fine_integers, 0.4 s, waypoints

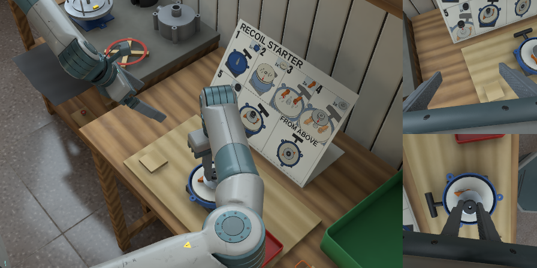R 647 -13 104, 0 0 -100, -100 8 0, 29. L 585 229 184, 59 -1 -81, -2 -100 0, 128. Base. Camera 265 -604 1089, 32 56 -76, 87 -50 0
64710,-1349,10429,21320,-23047,-46,2881,58454,22861,18431,29786,-238,9753,12800,0,0,0

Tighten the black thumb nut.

64731,-1356,10441,20996,-23327,-44,2119,58463,22837,18425,29793,-238,9749,12800,-3,-3,0
